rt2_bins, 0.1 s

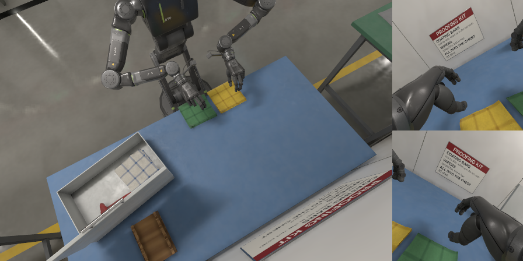R 504 -102 1010, 48 17 -86, 87 0 49, 53, tips 15 13 124, 23 81 125, 6 81 125, -10 40 66, -21 39 59. L 505 101 1010, 48 -17 -86, -87 0 -49, 53, tips 15 -13 125, 24 -81 125, 6 -81 126, -10 -40 66, -21 -39 59. Base. Camera 1015 -341 2019, -36 13 -92, 49 87 -6

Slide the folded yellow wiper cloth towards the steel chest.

0 115 127 119 128 120 128 114 128 128 128 128 128 128 128 128 128 128 128 128 128 128 128 115 128 119 128 120 128 114 128 128 128 128 128 128 128 128 128 128 128 128 128 128 128 128 128 128
